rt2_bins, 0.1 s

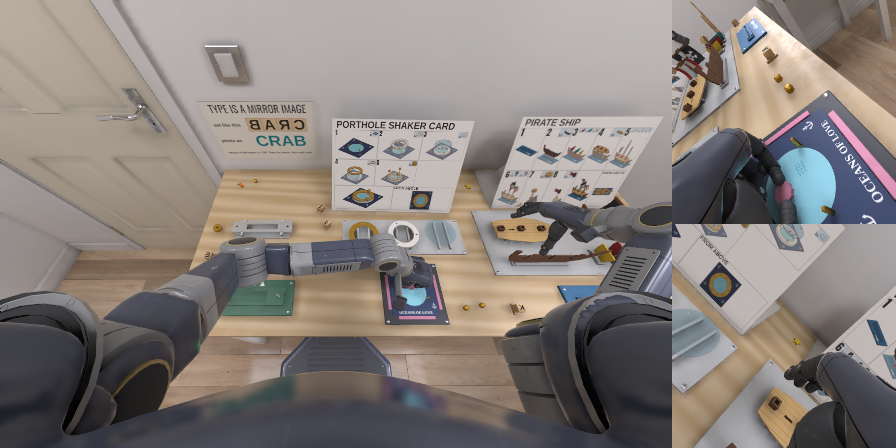R 402 -527 138, 0 0 -100, 98 18 0, 96, tips 15 -12 123, 21 106 124, 4 106 125, -13 107 122, -28 104 102. L 295 -222 5, 0 0 -100, -1 100 0, 7, tips 18 -31 107, 18 -61 108, 6 -45 63, -10 -43 56, -22 -41 51. Base. Head 0 58. Camera 101 -3 667, 53 0 -85, 0 -100 0

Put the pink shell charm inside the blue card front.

0 128 128 128 128 128 128 0 128 128 128 128 128 128 128 128 128 128 128 128 128 128 128 128 128 128 128 128 128 255 127 129 128 128 127 129 128 128 128 128 128 128 128 128 128 128 128 128 128 128
